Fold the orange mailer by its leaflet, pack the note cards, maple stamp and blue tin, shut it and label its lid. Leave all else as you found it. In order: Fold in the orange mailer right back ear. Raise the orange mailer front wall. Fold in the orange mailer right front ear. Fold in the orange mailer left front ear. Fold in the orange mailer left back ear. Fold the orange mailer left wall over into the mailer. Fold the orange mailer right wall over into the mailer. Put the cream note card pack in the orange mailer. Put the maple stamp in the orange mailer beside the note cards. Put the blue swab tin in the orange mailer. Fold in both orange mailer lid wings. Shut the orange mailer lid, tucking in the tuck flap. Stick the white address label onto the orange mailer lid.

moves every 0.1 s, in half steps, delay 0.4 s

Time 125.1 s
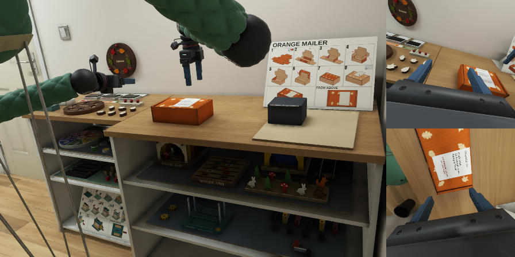C520 R495565560501600503545497589086e527520436 L422561569541521589591498458086e277565491

hold
hold
hold
hold
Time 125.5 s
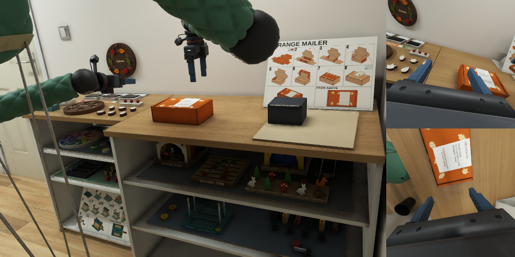C520 R497563558501600502545497589086e528520435 L422561569541521589591498458086e277565491

hold
hold
hold
hold
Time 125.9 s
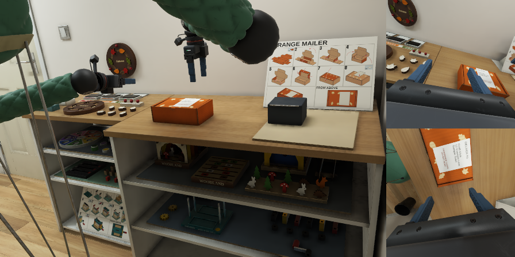C520 R497563558501600502545498589086e528520435 L422561569541521589591498458086e277565491

hold
hold
hold
hold
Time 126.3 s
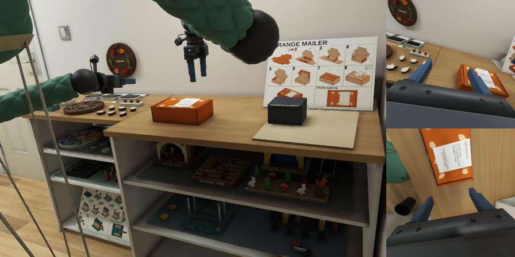C520 R497563558501600502545498589086e528520435 L422561569541521589591498458086e277565491

done
